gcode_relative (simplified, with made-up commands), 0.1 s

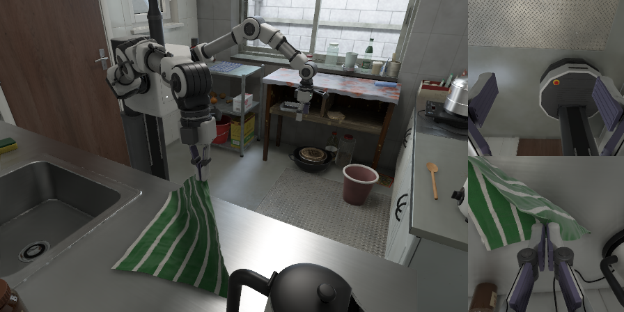R 676 -576 197, 12 -7 -99, 99 13 11, 1. L 679 248 46, 0 0 -100, 0 -100 0, 96. Camera 1020 -1051 582, -41 76 -50, 88 48 1

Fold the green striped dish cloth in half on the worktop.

T1 G91 G1 X-3.5 Y-4.7 Z-19.5 A-0.5 B-0.2 C1.3 S0.0
